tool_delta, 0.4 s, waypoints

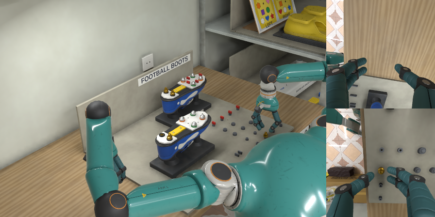R 359 1009 1549, 1 100 0, -77 1 63, 28, tips 0 -23 145, 12 22 146, -12 22 147. L -219 899 1138, 1 100 1, -82 0 58, 62, tips 0 40 145, 12 -39 146, -12 -39 147. Base. Camera 1076, -3 50 86, 100 5 0

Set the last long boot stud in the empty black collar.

R496499507500500500501t500500500i500500500m500501500 L500500500500500500501t500500500i500500500m500500500 B500500500
